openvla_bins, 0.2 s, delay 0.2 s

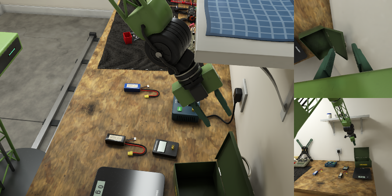R 184 53 780, 56 75 36, 83 -48 -29, 50. Camera 843, -1 -74 -67

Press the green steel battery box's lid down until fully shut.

132 131 128 129 130 128 121
